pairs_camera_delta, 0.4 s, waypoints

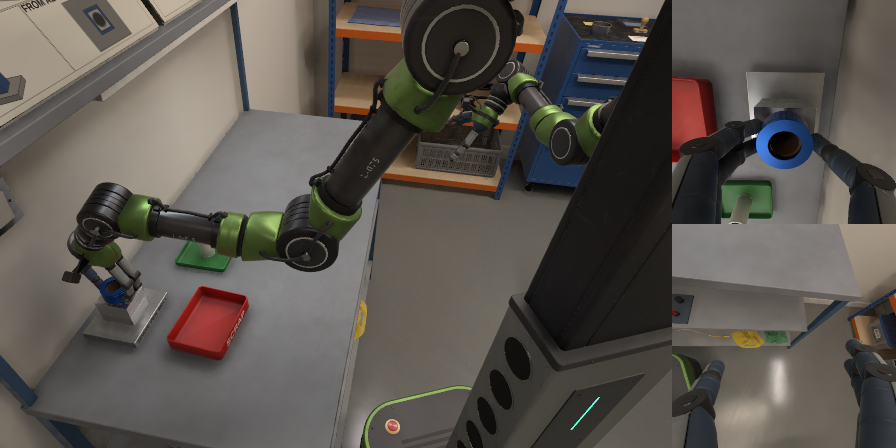R 362 -261 1324, -54 39 74, 16 -82 55, 126, tips 0 -75 146, 12 74 147, -12 74 147. L -456 132 892, -1 75 66, -96 -19 19, 48, tips 0 35 145, 12 -31 147, -12 -30 147. Base. Camera 796, 2 -75 -66

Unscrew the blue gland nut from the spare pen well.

R: position x=+0 y=+0 z=+0 rotation rx=+0.1 ry=-0.1 rz=+0.1 | L: position x=+0 y=+0 z=+0 rotation rx=-0.7 ry=+26.5 rz=+23.6 grip=+8 thumb thumb_x=+0 thumb_y=+4 thumb_z=+0 index index_x=+0 index_y=-3 index_z=+0 middle middle_x=+0 middle_y=-3 middle_z=+0 | base forward=+0 left=+0 turn_left=+0.0
